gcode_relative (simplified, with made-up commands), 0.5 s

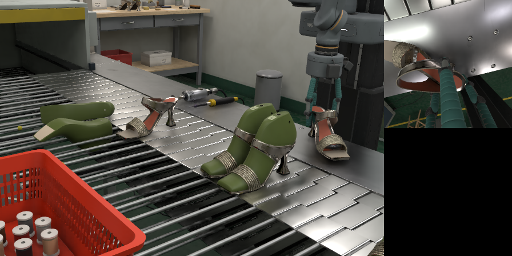R 339 181 68, 0 0 -100, 49 -87 0, 69. Camera 1423 945 485, -58 -74 -34, -79 61 3

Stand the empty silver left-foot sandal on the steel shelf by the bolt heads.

G91 G1 X-0.6 Y0.9 Z-7.6 A-0.2 B0.1 C0.0 S101.2
